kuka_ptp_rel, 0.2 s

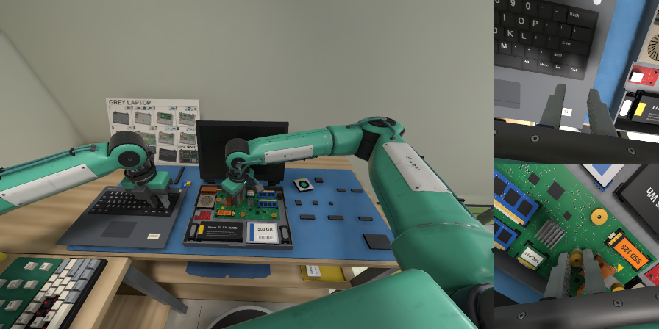R joints 90 31 -97 112 -93 83 44, 502 -74 840, 1 1 -100, -61 79 0, 17. L joints 86 46 -84 118 90 -94 57, 500 178 897, -1 -1 -100, -25 -97 1, 28. Torso joints 536. Base. Camera 137 -18 1334, 73 -17 -66, -23 -97 0

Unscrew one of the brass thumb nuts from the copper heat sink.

R: PTP_REL {A1 0.04, A2 -0.23, A3 -0.21, A4 -0.25, A5 0.20, A6 0.14, A7 -25.71}
R: GRIP(0.0)
L: PTP_REL {A1 -0.10, A2 -0.01, A3 -0.07, A4 0.02, A5 -0.13, A6 0.08, A7 0.02}
SET_torso({t1 1.2})
